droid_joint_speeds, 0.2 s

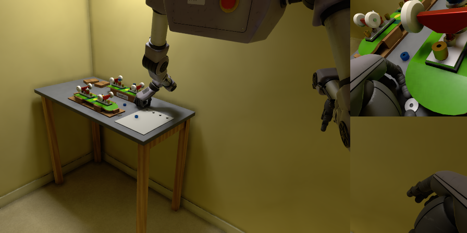R joints -36 30 139 9 -65 24, 306 -329 1006, 0 0 -100, 100 0 0, 96, tips 15 -12 123, 26 105 124, 5 106 125, -16 106 122, -40 102 103. L joints 14 20 44 -10 -80 145, 335 574 778, 13 12 -98, 83 -55 4, 8, tips 16 -29 108, 22 -60 110, 5 -43 74, -11 -40 66, -27 -38 59. Torso joints 764. Base. Camera -656 -298 1348, 76 49 -43, 57 -82 8

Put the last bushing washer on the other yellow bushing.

[0.00, 0.00, 0.00, 0.00, 0.00, 0.00, 0.00, 0.000, 0.000, 0.000, 0.000, 0.000, 0.000, 0.000, 0.000, 0.000, 0.000, 0.000, 0.000, 0.000, 0.000, 0.000, 0.00, 0.00, 0.00, 0.00, 0.00, 0.00, 0.97, 0.001, -0.016, 0.000, -0.002, 0.017, 0.000, 0.000, 0.000, 0.000, 0.000, 0.000, 0.000, 0.000, 0.000, 0.000, 0.000, 0.000, 0.000, 0.00]
